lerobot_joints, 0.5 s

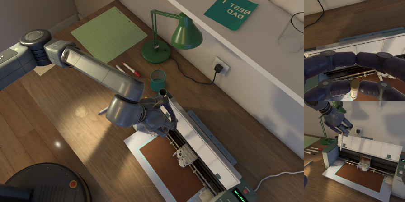R joints 10 27 5 115 -89 71 -140, 589 -94 405, 40 89 -22, 92 -40 3, 151, tips 22 -87 176, 22 87 176, -22 87 176, -22 -87 176. L joints 61 62 -51 103 -136 85 -32, 726 349 295, 57 30 -76, 44 -90 -2, 0, tips 22 9 155, 22 -7 156, -22 -13 156, -22 15 156. Torso joints 647. Camera 656 2 1122, 0 44 -90, 100 5 3
{"right_j1.pos": 9.7, "right_j2.pos": 27.4, "right_j3.pos": 4.5, "right_j4.pos": 114.7, "right_j5.pos": -88.7, "right_j6.pos": 71.4, "right_j7.pos": -139.5, "right_grip.pos": 100, "right_thumb_x.pos": 22.1, "right_thumb_y.pos": -87.4, "right_thumb_z.pos": 176.0, "right_index_x.pos": 22.1, "right_index_y.pos": 87.2, "right_index_z.pos": 176.1, "right_middle_x.pos": -22.1, "right_middle_y.pos": 87.2, "right_middle_z.pos": 176.1, "right_ring_x.pos": -22.1, "right_ring_y.pos": -87.2, "right_ring_z.pos": 176.1, "left_j1.pos": 60.5, "left_j2.pos": 61.9, "left_j3.pos": -50.9, "left_j4.pos": 103.0, "left_j5.pos": -135.7, "left_j6.pos": 84.6, "left_j7.pos": -32.5, "left_grip.pos": 0, "left_thumb_x.pos": 22.1, "left_thumb_y.pos": 9.4, "left_thumb_z.pos": 155.4, "left_index_x.pos": 22.1, "left_index_y.pos": -6.7, "left_index_z.pos": 155.6, "left_middle_x.pos": -22.1, "left_middle_y.pos": -12.9, "left_middle_z.pos": 155.8, "left_ring_x.pos": -22.1, "left_ring_y.pos": 14.7, "left_ring_z.pos": 155.5, "t1.pos": 647.1}

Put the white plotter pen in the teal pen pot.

{"right_j1.pos": 9.8, "right_j2.pos": 27.4, "right_j3.pos": 4.5, "right_j4.pos": 114.8, "right_j5.pos": -88.8, "right_j6.pos": 71.4, "right_j7.pos": -139.4, "right_grip.pos": 100, "right_thumb_x.pos": 22.1, "right_thumb_y.pos": -87.4, "right_thumb_z.pos": 176.0, "right_index_x.pos": 22.1, "right_index_y.pos": 87.2, "right_index_z.pos": 176.1, "right_middle_x.pos": -22.1, "right_middle_y.pos": 87.2, "right_middle_z.pos": 176.1, "right_ring_x.pos": -22.1, "right_ring_y.pos": -87.2, "right_ring_z.pos": 176.1, "left_j1.pos": 57.9, "left_j2.pos": 75.3, "left_j3.pos": -46.6, "left_j4.pos": 100.5, "left_j5.pos": -121.6, "left_j6.pos": 81.2, "left_j7.pos": -43.3, "left_grip.pos": 0, "left_thumb_x.pos": 22.1, "left_thumb_y.pos": 7.4, "left_thumb_z.pos": 154.6, "left_index_x.pos": 22.1, "left_index_y.pos": -3.9, "left_index_z.pos": 153.7, "left_middle_x.pos": -22.1, "left_middle_y.pos": -9.4, "left_middle_z.pos": 154.3, "left_ring_x.pos": -22.1, "left_ring_y.pos": 11.5, "left_ring_z.pos": 154.0, "t1.pos": 647.1}
